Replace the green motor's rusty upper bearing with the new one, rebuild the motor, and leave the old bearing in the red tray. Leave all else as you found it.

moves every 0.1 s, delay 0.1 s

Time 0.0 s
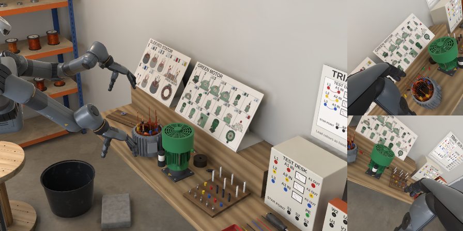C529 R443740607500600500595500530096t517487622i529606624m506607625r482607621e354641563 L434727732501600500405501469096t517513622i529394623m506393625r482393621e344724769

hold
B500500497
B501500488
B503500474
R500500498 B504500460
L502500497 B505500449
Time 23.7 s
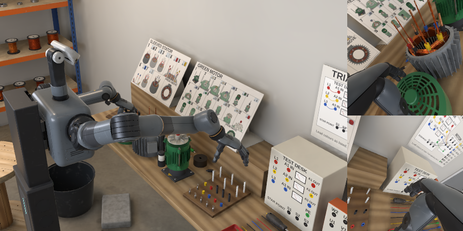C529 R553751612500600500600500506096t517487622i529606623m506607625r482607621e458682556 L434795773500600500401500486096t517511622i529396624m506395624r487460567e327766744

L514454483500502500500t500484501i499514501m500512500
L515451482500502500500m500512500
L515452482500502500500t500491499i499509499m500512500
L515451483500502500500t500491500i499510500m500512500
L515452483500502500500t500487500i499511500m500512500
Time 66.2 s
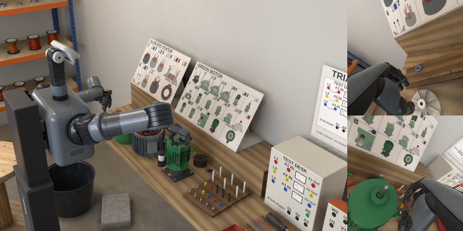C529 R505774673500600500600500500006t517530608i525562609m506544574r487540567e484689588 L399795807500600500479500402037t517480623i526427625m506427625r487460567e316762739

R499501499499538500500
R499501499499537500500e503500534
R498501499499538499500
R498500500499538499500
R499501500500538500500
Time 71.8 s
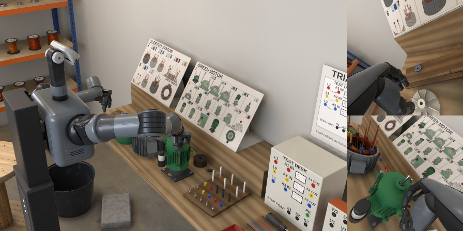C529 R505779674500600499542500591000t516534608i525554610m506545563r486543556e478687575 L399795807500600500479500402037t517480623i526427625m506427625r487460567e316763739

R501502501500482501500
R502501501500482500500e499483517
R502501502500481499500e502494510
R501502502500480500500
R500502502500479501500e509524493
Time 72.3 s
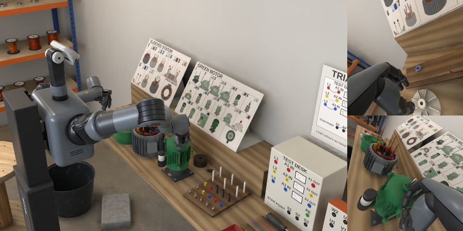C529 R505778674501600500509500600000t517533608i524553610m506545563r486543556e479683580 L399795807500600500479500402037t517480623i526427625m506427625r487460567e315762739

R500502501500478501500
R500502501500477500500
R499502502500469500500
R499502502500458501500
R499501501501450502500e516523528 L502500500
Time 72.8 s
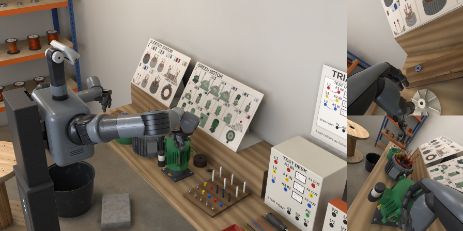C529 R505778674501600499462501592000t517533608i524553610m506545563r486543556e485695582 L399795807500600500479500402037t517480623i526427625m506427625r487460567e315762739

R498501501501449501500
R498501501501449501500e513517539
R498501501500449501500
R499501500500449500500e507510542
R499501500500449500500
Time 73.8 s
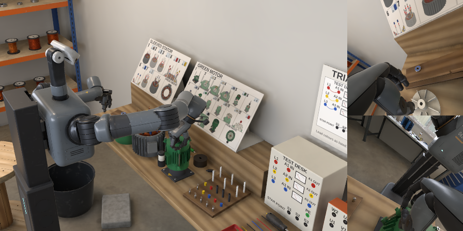C529 R503778673500600500413500450000t518534608i524553610m506545563r486543556e490704613 L399795807500600500479500402037t517480623i526427625m506427625r487460567e316762739

hold
Rt504516492i499486490
Rt502507497i500494496
R500501502500501500500t500499500i500501500
hold
R500501501500502500500t500497500i500502500
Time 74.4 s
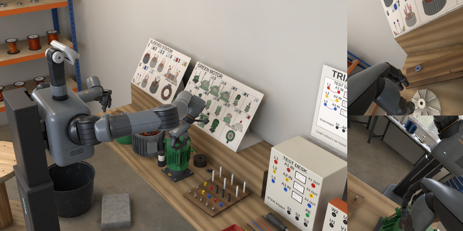C529 R503778673500600500413500450000t518533608i525554609m506545563r486543556e490704613 L399795807500600500479500402037t517480623i526427625m506427625r487460567e315762739

R500501501t500496500i500503500
R501501501500503500500t500495500i500505500m500500501r500500501
R501500500500518500500t500498500i501506500m500499505r500499505e501499493 L501500500
R501500500500537500500t500501500m500500507
R501499500500549500500t500503500i500502500m500501507r500499505e500493470
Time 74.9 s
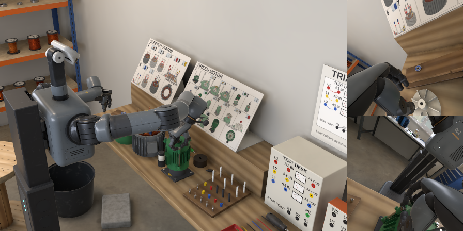C529 R503779674501600500403501477007t518529608i525561609m506544567r487542560e491704609 L399795808500600500479500402037t517480623i526427625m506427625r487460567e316762739

R501500500500551500500m500500506r500499505
R501499501500551500500m500499505r500499505
R501500501500551501500r500499504e492488460
R502499500501551500500m500500502
R502499500501552500500e486482462
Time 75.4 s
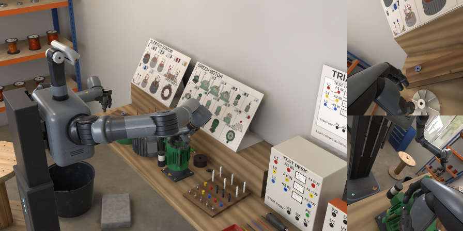C529 R504779674500600499424501566004t518532608i525561609m506544574r487541566e488698590 L399795807500600500479500402037t517480623i526427625m506427625r487460567e316763739

R501500500500549500500
R501500499500547499500
R501500500500540499500e486476485
R500499500501528500500
R500499500501521500500
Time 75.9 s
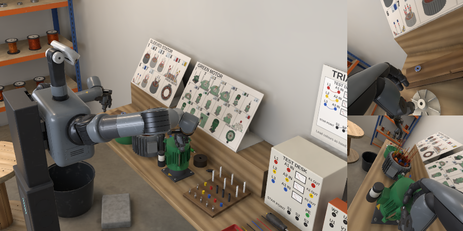C529 R505779674500600499491501600005t518532608i525561609m506544575r487540566e481687579 L399795807500600500479500402037t517480623i526427625m506427625r487460567e316762739

R500500500500518499500 L499501500
R501500500500518499500t500500499 L499500500
R500500500500519500500e496493499
R498500499500520500500e500515485 L501500500
R499501499500522500500e502527477
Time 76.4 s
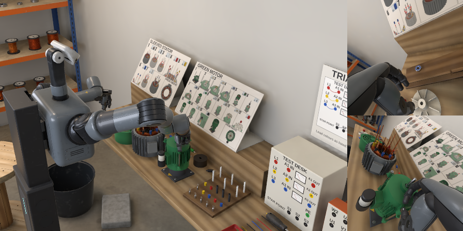C529 R505779674500600499525501597005t517531607i525561609m506544575r487540566e478683578 L399795807500600500479500402037t517480623i526427625m506427625r487460567e315762739

R502500499501523500500t500501500
R502500499501524499500e502523486
R501499500500532499500t500501500
R500499499500543500500
R500499500500548500500
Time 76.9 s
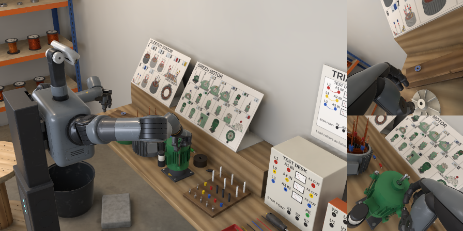C529 R505779673499600500574501568005t517532607i525561609m506544575r487540566e481694574 L399795807500600500479500402037t517480623i526427625m506427625r487460567e316763739

R500500499500550499500
R500501499500551499500
R499500499499551500500e514499546
R498500499499552500500
R498500499498551500500t501500501e509501546
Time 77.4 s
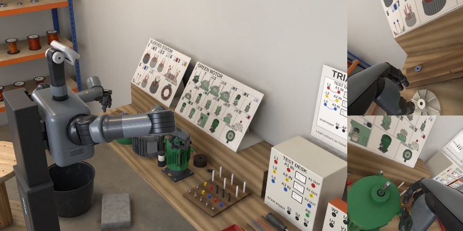C529 R505779672500600501598500481004t517532607i525561609m506544575r487540566e488696593 L399795807500600500479500402037t517480623i526427625m506427625r487460567e316763739

R498501499498536500500
R499500500499516500500
hold
hold
R500500499499499500500t500501499i500498499
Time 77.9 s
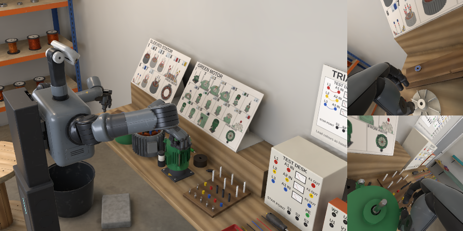C529 R505779672500600501587500451005t518531608i525561609m506544575r487540566e489696601 L399795807500600500479500402037t517480623i526427625m506427625r487460567e316762739

R500500500t500505499i500494499
R500500501500498500500
Rt500499500i500495500
R500500499500499500500t500498500i500496500
R501500499500498500500i500496500
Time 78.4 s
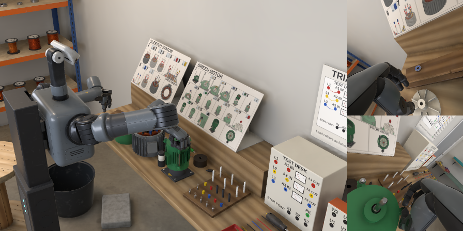C529 R505779672500600500588500452000t517533608i525555609m506544575r487540566e489696601 L399795807500600500479500402037t517480623i526427625m506427625r487460567e316762739

Rt500501499i500499499
R500500500500495500500t501506498i500497498m500500498r500500498
R500500501500478500500t501509497i500495496m500500497r500500497e497496483
R501500501500460501500
R502501501500451501500i500493496m500500497r500500497
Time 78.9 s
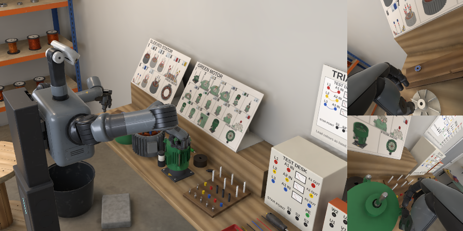C529 R505779673500600500599500483000t517534607i525554609m506544572r487541564e488695593 L399795807500600500479500402037t517480623i526427625m506427625r487460567e316763739

R502501501501450500500t502509496i499492495m500500497r500500497e488499456 L500499500
R502501502501450500500t502510496i499491494m500500497
R502501502500450500500m500500497r500500497
R502501501500449500500m500500497 L501501500
R501501502501450501500m500500497r500501497e489492485 L500500500
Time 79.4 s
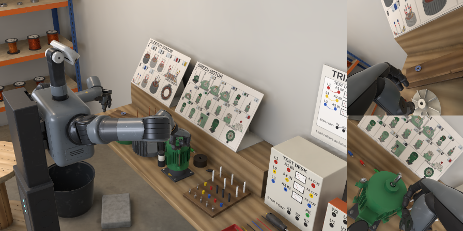C529 R505779673500600499571501570000t516533607i525554609m506544567r487541560e481695573 L399795807500600500479500402037t517480623i526427625m506427625r487460567e316762739

R502501502501460501500 L500500500
R502501501501470500500m500500497r500501498e497484506
R502501501500475500500
R503501501500476500500e501487514
R503501501500476500500m500501499r500501499e503498509
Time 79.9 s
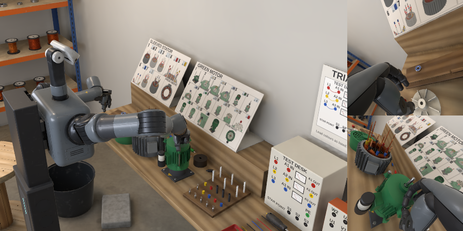C529 R505778674500600500524500597000t517533607i525554609m506544564r487542557e479688574 L399795807500600500479500402037t517480623i526427625m506427625r487460567e315762739

R502501502500476500500e506511504
R502501502500476501500e508519501 L502500500
R501501502500474502500e510524502
R501501502499466501500e513529508
R500501502500456501500
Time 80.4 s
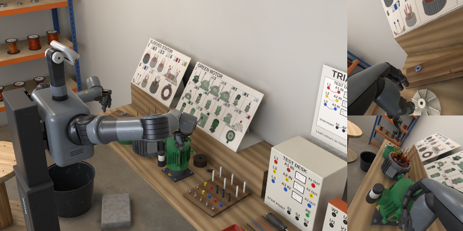C529 R504778674501600499470501595000t517533607i525554609m506545563r486543556e483697577 L399795807500600500479500402037t517480623i526427625m506427625r487460567e315762739

R500501502500451502500
R499500502500449502500
R499500502501449501500e514516541
R499500502501448501500
R499500502500449501500e508511544
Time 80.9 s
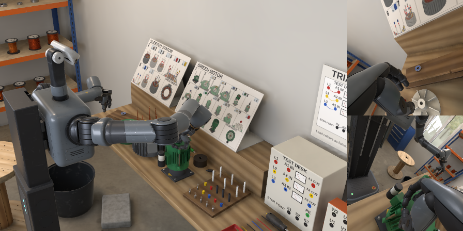C529 R504778673501600501406501534000t517534608i525554609m506545563r486543556e490707594 L399795807500600500479500402037t517480623i526427625m506427625r487460567e315763739

R499500502499449501500 L500500501
R498500501499449500500e502501541
R498500501500451500500
R499500502500465501500
R499500502499485501500
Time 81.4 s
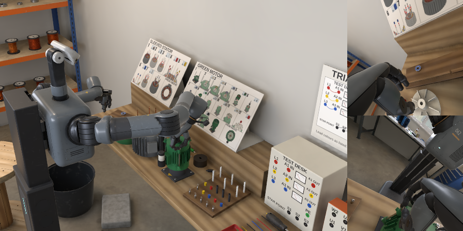C529 R504778673501600501411501455000t517534608i525555609m506545563r486543556e491708609 L399795807500600500479500402037t517480623i526427625m506427625r487460567e315762739

hold
hold
R499500502500501500500t501508496i499491494
R499500503500502500500t501503499i500496498
Rt500499500i500501500
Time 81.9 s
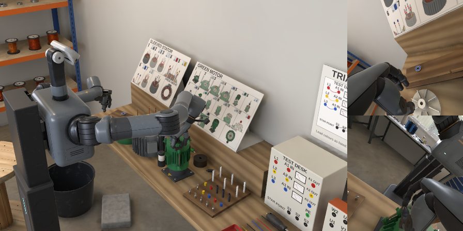C529 R504778673500600500413500450000t517534607i525555609m506545563r486543556e491709611 L399795807500600500479500402037t517480623i526427625m506427625r487460567e315762739

R499500503500502501500
Rt500497500i500502500e500498503
R499500501500505500500t500497500i500503500 L501500500
R500500500500522500500t500497500i500503500
R501500499499541500500t500499500i500503500m500500501r500500501e501497478
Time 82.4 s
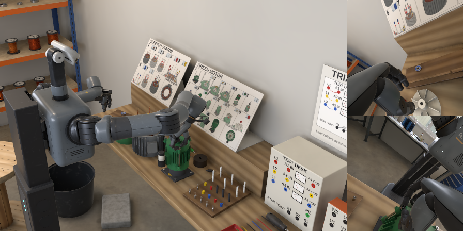C529 R503778674500600500407500463004t517532607i525558609m506545563r486543556e491709610 L399795808500600500479500402037t517480623i526427625m506427625r487460567e315762739

R502500500499550500500i500503500m500499505r500499505
R501500500500551500500m500500506r500497506
R500500500500551500500m500500506r500498507e494489459 L500500500
R501499501501551500500m500500506r500499505
R501499501501551500500m500499505r500500504
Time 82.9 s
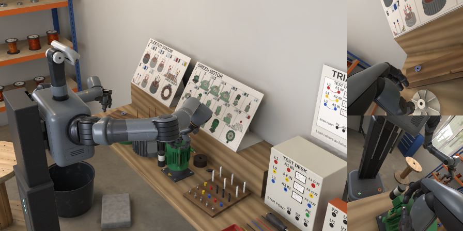C529 R504779674501600499415501553005t517531607i525561609m506545571r487540564e489704591 L399795807500600500479500402037t517480623i526427625m506427625r487460567e316763739

R501500500500551501500m500499504e486484462
R501500499500549500500
R501500499500546499500r500500501
R500500500501540500500e486481481
R500500501501533500500 L499500500
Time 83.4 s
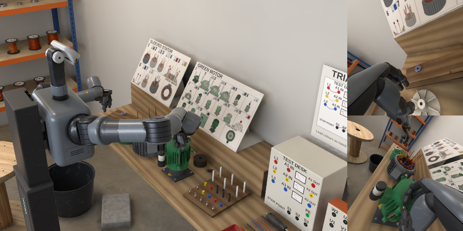C529 R505779674500600499478501598005t517531607i525561609m506544574r487540566e483697577 L399795807500600500479500402037t517480623i526427625m506427625r487460567e316762739

R501500500500529500500
R500500500500528500500
R499500499501530500500t500501500 L500500500
R499500499501531499500 L500500500
R500500499500533499500
